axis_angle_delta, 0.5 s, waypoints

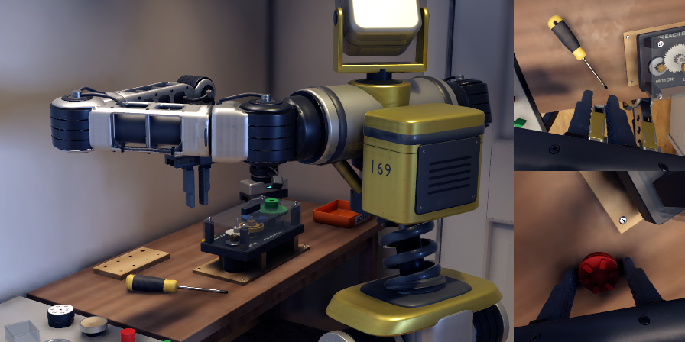R 581 -138 13, 0 0 -100, 0 100 0, 57. L 350 177 187, 0 0 -100, 0 -100 0, 18. Base. Camera -936 896 600, 81 -54 -24, -56 -83 0

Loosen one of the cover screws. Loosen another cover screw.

right position: 0.0 0.0 3.4
left rotation: 0.63 0.78 0.07 0.1
base: 0.0 0.0 0.0
